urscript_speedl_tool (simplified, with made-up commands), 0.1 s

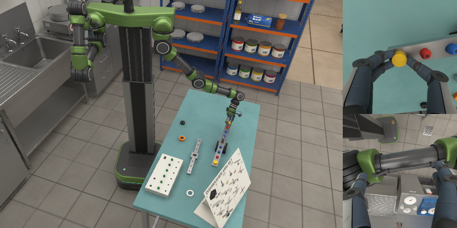R -466 792 1486, 0 100 0, -9 0 -100, 126, tips 0 -75 146, 12 74 147, -12 74 147. L 502 1503 1555, 1 100 0, -62 1 -78, 21, tips 0 20 144, 12 -18 146, -12 -17 146. Base. Camera 2451, 2 68 74, 100 -3 0

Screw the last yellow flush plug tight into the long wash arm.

right: speedl(in_tool([0.000, 0.000, 0.000, 0.00, 0.00, 0.00]), a=5)
right: rq_move(0)
right: set_thumb([0.000, 0.000, 0.000])
right: set_index([0.000, 0.000, 0.000])
right: set_middle([0.000, 0.000, 0.000])
left: speedl(in_tool([0.000, 0.000, 0.000, 0.00, 0.00, 0.00]), a=5)
left: rq_move(209)
left: set_thumb([0.000, 0.020, 0.001])
left: set_index([0.000, -0.018, 0.001])
left: set_middle([0.000, -0.022, 0.000])
set_base([0.000, 0.000, 0.00])
